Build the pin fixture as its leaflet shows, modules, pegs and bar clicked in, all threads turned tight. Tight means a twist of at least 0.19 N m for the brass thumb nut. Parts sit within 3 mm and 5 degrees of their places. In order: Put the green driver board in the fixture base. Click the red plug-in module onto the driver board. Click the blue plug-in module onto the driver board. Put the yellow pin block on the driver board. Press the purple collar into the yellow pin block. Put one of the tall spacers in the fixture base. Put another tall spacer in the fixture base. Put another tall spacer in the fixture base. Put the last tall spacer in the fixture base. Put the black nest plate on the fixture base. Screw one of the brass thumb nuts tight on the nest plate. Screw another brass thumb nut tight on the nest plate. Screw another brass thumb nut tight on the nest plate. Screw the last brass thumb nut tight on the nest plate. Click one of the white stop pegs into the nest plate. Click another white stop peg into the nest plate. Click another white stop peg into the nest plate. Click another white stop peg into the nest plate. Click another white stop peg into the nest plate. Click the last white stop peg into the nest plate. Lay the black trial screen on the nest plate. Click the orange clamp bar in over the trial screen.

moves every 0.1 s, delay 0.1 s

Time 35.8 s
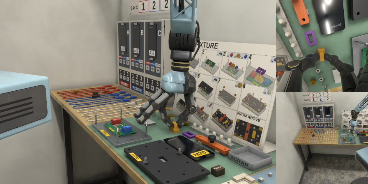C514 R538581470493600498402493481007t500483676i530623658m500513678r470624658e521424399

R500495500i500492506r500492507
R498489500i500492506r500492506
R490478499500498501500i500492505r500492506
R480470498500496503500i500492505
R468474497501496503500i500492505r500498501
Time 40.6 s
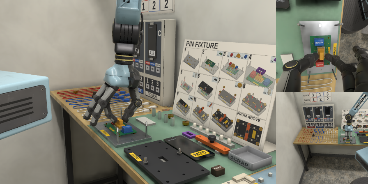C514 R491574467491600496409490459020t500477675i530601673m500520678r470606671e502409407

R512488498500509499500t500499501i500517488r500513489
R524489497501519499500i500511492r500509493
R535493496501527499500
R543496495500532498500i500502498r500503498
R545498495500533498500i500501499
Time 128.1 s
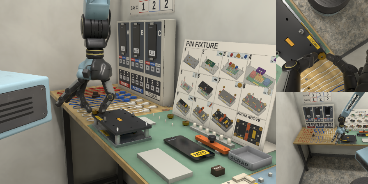C514 R469571481497600501402497521023t500476676i530624657m500522678r470623659e486405420

Rt500513495i500497503m500481492r500499500
R499502500500502500500t500525488i500494505m500462480r500496503
R499502500500508500500t500534482i500493506m500450468r500493505
R499501500500515501500i500492506r500494505
R500501500500519501500t500533483i500492506m500452470r500496503
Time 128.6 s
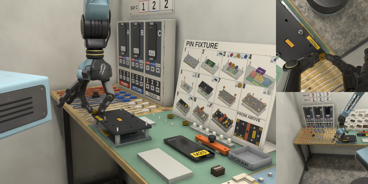C514 R469572481497600501403497526017t500479675i530620661m500519677r470615665e485405420

R500501501500519500500i500492506r500498502
R500501503501512500500i500492505r500498501
Ri500492505r500498501
Ri500492505r500497502
Ri500492505r500495503
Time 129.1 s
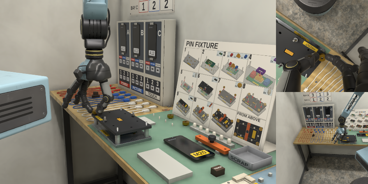C514 R468572480497600502412496548015t500481674i530608669m500519677r470608670e481403421

Rt500524489i500495503m500462480r500496502
R502500504500501500500t500508497i500501499m500486495r500500499
R501499504t500499500i500505497m500499500r500504498
R501498503m500500499
Rm500500499r500502499
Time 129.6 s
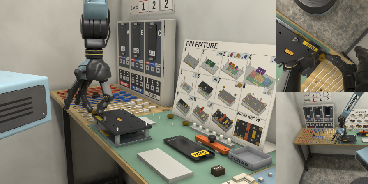C514 R468571481497600501412497548018t500479675i530603672m500520677r470606671e481403421

R501498502t500501499m500500499
Rt500499500m500501500r500501499
R501498501500503500500t500499499r500505496
R501499500500506500500r500505496
R500500500500510500500
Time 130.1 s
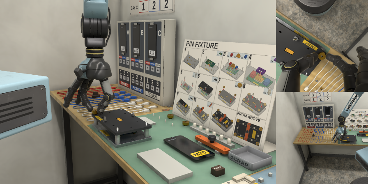C514 R469571481497600501413497550022t500477675i530606671m500522677r470605672e481403421

R500500500500513500500t500499500i500507495m500502500r500506496
R500500500500511500500t500498501i500513491r500514490
R500500499500507500500t500497502i500514490m500502501r500512491
R500502499i500511492m500502501r500516487
R500503500500501500500t500498501i500507495r500512490
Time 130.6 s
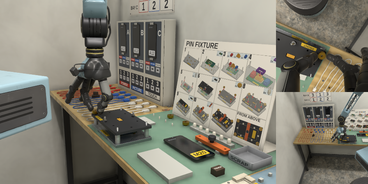C514 R469571482497600502424496565025t500475675i530617663m500524677r470612667e478402421

Ri500504497r500512490
Rt500499500r500507494
Ri500501499r500505496
Rr500503497
hold
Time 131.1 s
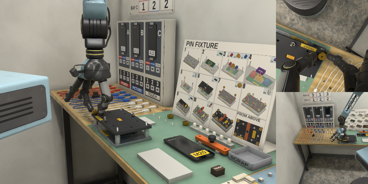C514 R469571481497600502424496565028t500473676i530624658m500525678r470622660e478402422

Rt500503500m500497500
R499501500t500504500m500495500
Rt500504500
Rt500504500m500495500
R500501499t500504500m500499500
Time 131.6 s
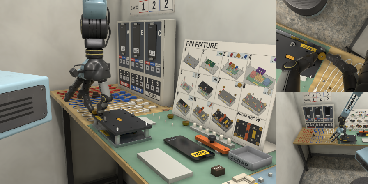C514 R469571482497600502424497565022t500476676i530625657m500521678r470625657e478402422

Rt500504499i500499501m500492497r500499501
R500501500500504500500t500517493i500496503m500472487r500494505
R500502500500511500500t500529486i500493506m500455473r500493506
R500501500500517500500t500533483i500493506m500450468r500492506
R500501500500519500500i500492506r500492506
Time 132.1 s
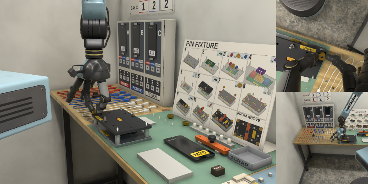C514 R469572482498600502429497571017t500479675i530621660m500519677r470620661e476402423

R500501500500516500500t500532483i500492506r500492506
Ri500492506r500492505
Ri500492505r500492505
Ri500492505r500492505
Rr500492505
